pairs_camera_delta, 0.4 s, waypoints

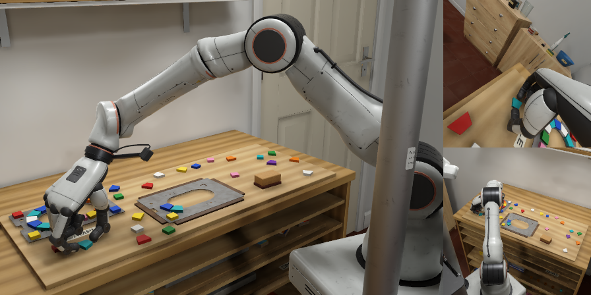R -304 220 1010, 0 94 34, -59 27 -76, 15, tips 24 40 155, 25 92 156, 9 62 105, -14 57 94, -30 56 84. Base. Camera 550, -1 -94 -33

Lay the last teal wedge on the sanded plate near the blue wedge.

position x=+1 y=+3 z=+1 rotation rx=-0.3 ry=-0.4 rz=-0.3 grip=-9 thumb thumb_x=+0 thumb_y=+6 thumb_z=+0 index index_x=+0 index_y=-5 index_z=+1 middle middle_x=+0 middle_y=+0 middle_z=-1 ring ring_x=+0 ring_y=+0 ring_z=+0 little little_x=+0 little_y=+0 little_z=-1 | base forward=+0 left=+0 turn_left=+0.0
